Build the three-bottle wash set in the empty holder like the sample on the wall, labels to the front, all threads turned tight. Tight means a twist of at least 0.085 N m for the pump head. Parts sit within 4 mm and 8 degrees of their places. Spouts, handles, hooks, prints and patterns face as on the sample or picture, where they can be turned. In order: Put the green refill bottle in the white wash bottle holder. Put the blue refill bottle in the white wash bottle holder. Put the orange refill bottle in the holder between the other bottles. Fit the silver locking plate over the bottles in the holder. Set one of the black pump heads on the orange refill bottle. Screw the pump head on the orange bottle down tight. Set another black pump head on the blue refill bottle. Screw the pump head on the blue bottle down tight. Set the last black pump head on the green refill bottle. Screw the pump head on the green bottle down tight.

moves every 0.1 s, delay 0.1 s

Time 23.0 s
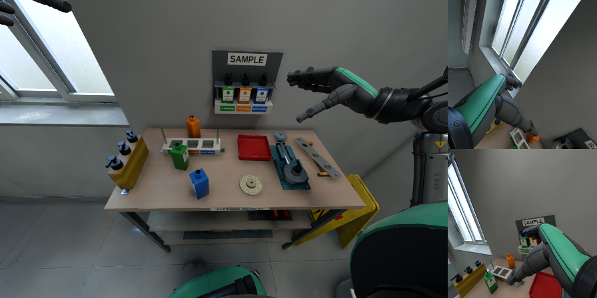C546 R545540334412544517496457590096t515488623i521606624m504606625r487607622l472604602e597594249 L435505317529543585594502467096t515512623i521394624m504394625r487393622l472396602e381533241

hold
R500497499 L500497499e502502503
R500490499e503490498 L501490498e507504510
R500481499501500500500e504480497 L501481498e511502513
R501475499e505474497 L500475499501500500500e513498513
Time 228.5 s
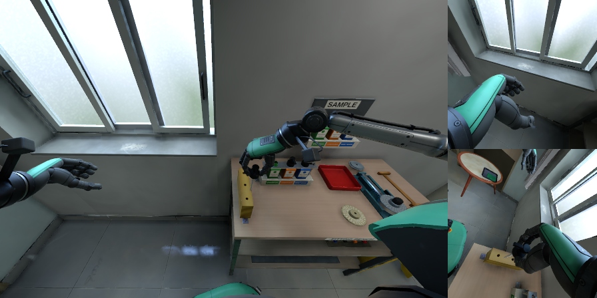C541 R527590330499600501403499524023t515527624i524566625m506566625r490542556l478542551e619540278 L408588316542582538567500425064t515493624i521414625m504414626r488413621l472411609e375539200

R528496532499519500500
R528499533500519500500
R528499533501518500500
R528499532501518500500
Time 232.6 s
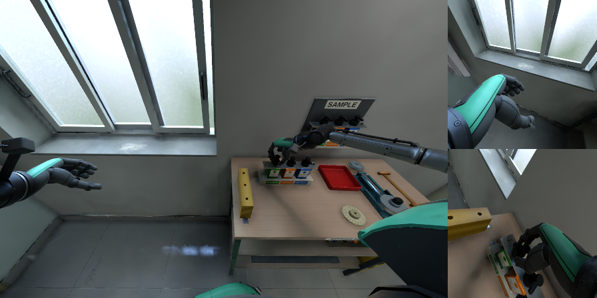C541 R559615367499600501443498582023t515527624i524566625m506565625r490542556l478542551e618545279 L408588316542582538567500425064t515493624i521414625m504414626r488413621l472411609e375539200

hold
R500502500500502500500
R500503499500514500500
R500503499499527500500
R500503499499534500500
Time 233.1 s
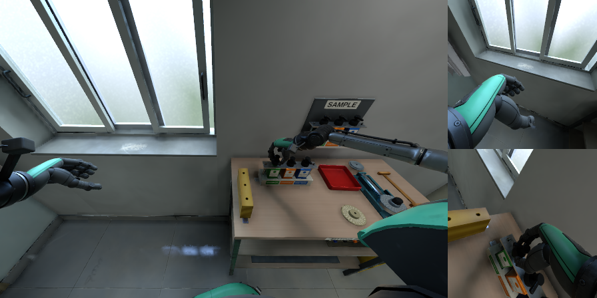C541 R559615367499600502450498586023t515527624i524566625m506565625r490542556l478542551e618544279 L408588316542582538567500425064t515493624i521414625m504414626r488413621l472411609e375539200

R500503499499541500500e495503509
R500503500500547500500
R500502500501538500500
R500502500501520499500t504520494r500501499
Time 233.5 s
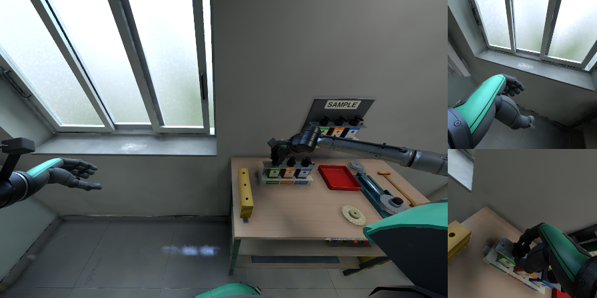C541 R559616367499600501504499600023t514527624i524565625m506565625r490542556l478542551e616546282 L408588316542582538567500426064t515493624i521414625m504414626r488413621l472411609e375539200

hold
R500502500499501500500
hold
hold
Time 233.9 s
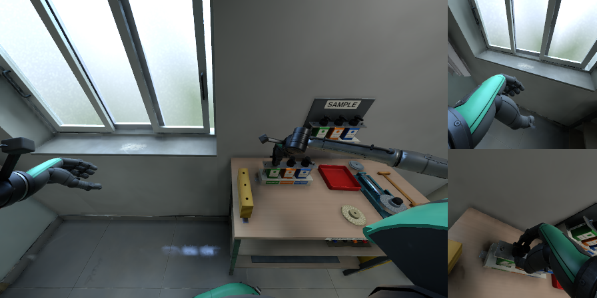C541 R559616367499600502521498598023t515527624i524566625m506565625r490543556l478542551e614548284 L408588316542582538567500425064t515493624i521414625m504414626r488413621l472411609e375539200

Ri499491497
Rt501510498i499496499m500496499
Rt500499500i499500500m500500501
Ri500501500m500501500
Rt500499500i500502500m500502500
Rt500499500i500502500m500502500
Rt500497500i500503500m500504500
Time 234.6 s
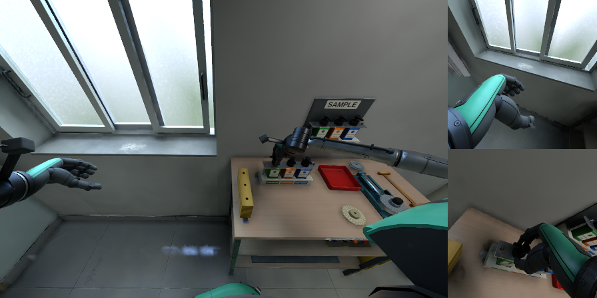C541 R559616367499600501521499598027t515525624i524568625m506567625r490543556l478542551e614548284 L408588316542582538567500425064t515493624i521414625m504414626r488413621l472411609e375539200

Rt500490500i500509500m500511500r500499502l500500502
Rt500487500i500513500m500514500r500498506l500499503
Rr500499505l500498503
Ri500506500r500499503l501497504
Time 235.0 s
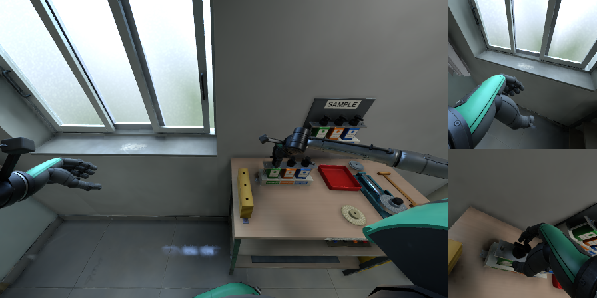C541 R559616367499600501521499598049t515515624i524579625m506580625r490541560l478541554e614548284 L408588316542582538567500425064t515493624i521414625m504414626r488413621l472411609e375539199

Rr500498503
Rr500498503l501499503
Rr500499503
hold
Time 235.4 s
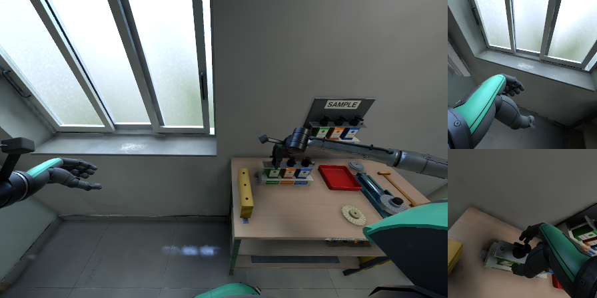C541 R559616367499600501521499598056t515511624i524582625m506582625r490539564l479538558e614548284 L408588316542582538567500425064t515493624i521414625m504414626r488413621l472411609e375539199

Rl500500501
Rr500501501l500500501
R501497500502500499500r500501501
R501494500505500499500r500501501l500501501
R500491500509500498500
R500487501512500497500
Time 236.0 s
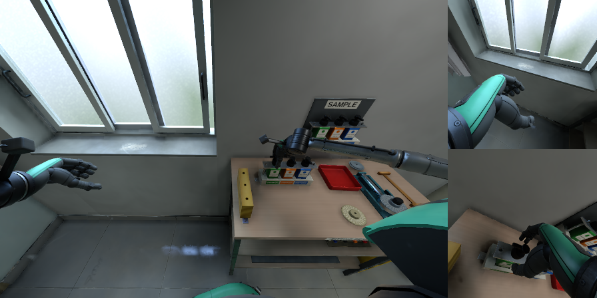C541 R559615367500600506522494597056t515511624i524582625m506582625r490540566l478539559e615547283 L408588316542582538567500425064t515493624i521414625m504414626r488413621l472411609e375539199

R500484501514500496500
R500484501514500496500
R496487502512501497500
R491491505508502498500
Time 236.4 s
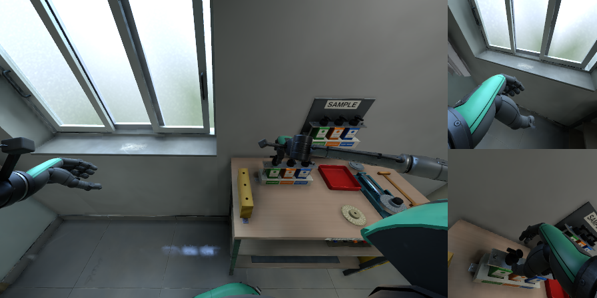C541 R559608368506597525521474594056t515511624i524582625m506583625r490540566l478539559e616546281 L408588316542582538567500425064t515493624i521414625m504414626r488413621l472411609e375539200

R488496510504502499500
R489499516501503500500
R494500520500504500500
R501500522500504500500
